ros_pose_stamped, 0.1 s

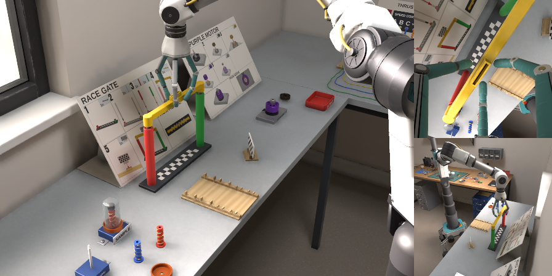R 274 -791 245, 1 0 -100, -65 76 -1, 42, tips 0 -28 200, 24 14 199, -24 14 200. Base. Camera 631 589 957, -27 -82 -51, -95 31 1
pose: {position: {x: 0.2740, y: -0.7910, z: 0.2455}, orientation: {x: -0.346, y: 0.938, z: -0.003, w: 0.003}}
gripper: {position: 0.0425}
thumb: {thumb_x: 0.0000, thumb_y: -0.0276, thumb_z: 0.1996}
index: {index_x: 0.0240, index_y: 0.0141, index_z: 0.1990}
middle: {middle_x: -0.0238, middle_y: 0.0137, middle_z: 0.1996}
base: {forward: 0.0000, left: 0.0000, turn_left: 0.000}

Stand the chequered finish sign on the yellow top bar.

pose: {position: {x: 0.2730, y: -0.7897, z: 0.2717}, orientation: {x: -0.346, y: 0.938, z: -0.003, w: 0.003}}
gripper: {position: 0.0422}
thumb: {thumb_x: 0.0000, thumb_y: -0.0274, thumb_z: 0.1996}
index: {index_x: 0.0241, index_y: 0.0142, index_z: 0.1990}
middle: {middle_x: -0.0235, middle_y: 0.0137, middle_z: 0.1995}
base: {forward: 0.0000, left: -0.0001, turn_left: 0.000}
